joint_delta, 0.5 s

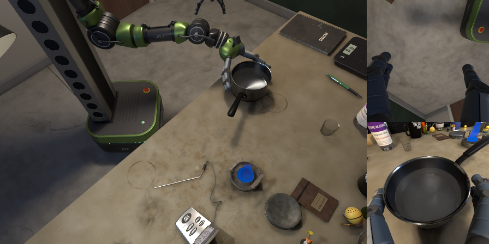R joints 7 12 85 -23 -27 130, 700 -414 949, 46 -79 -41, -87 -50 0, 126, tips 0 -84 140, 12 83 142, -12 83 142. L joints 0 39 36 0 -115 0, 600 221 784, 0 0 -100, -100 0 0, 126, tips 0 75 145, 12 -74 147, -12 -74 147. Torso joints 656. Camera 542 -1003 1602, -8 54 -84, 100 1 -8

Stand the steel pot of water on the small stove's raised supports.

R500501499500500499498t500504503i500479505m500475505 L500500499500500500500
